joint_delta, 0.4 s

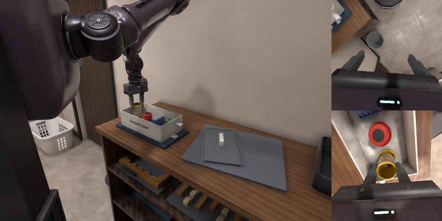R joints -47 131 24 117 -52 10 115, 415 -300 100, 0 0 -100, -51 86 0, 44. L joints 127 8 -115 81 -78 39 159, 512 23 303, 0 0 -100, 0 100 0, 110. Torso joints 791. Base. Camera -477 -309 442, 91 -14 -38, -15 -99 0

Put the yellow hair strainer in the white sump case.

R479504500495513488502490 B500500500
